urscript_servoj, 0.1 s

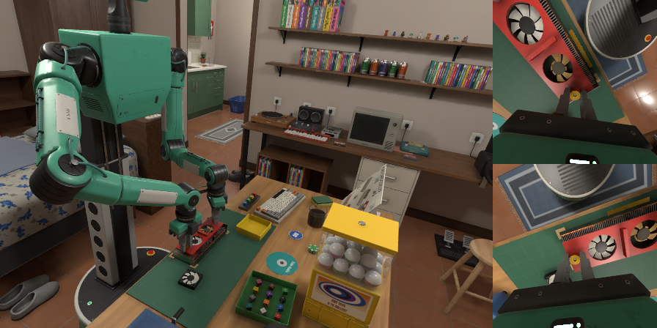R joints 57 35 -103 98 -124 65 -97, 457 -152 65, -1 0 -100, 15 99 0, 20. L joints 4 -7 -24 92 -5 -98 71, 457 40 65, 1 1 -100, -73 68 0, 20. Torso joints 846. Camera 963 -808 773, -38 83 -41, 89 45 8
servoj([0.9912, 0.6139, -1.7994, 1.7145, -2.1709, 1.1298, -1.6942]) # right
rq_move(209) # right
servoj([0.0704, -0.1256, -0.4229, 1.6056, -0.0954, -1.7135, 1.2353]) # left
rq_move(210) # left
set_torso([0.846])

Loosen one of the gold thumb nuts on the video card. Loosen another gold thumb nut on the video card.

servoj([1.0606, 0.5975, -1.8944, 1.7141, -2.1375, 1.0801, -2.1439]) # right
rq_move(255) # right
servoj([0.0501, -0.1657, -0.3799, 1.6068, -0.1440, -1.7003, 1.6854]) # left
rq_move(254) # left
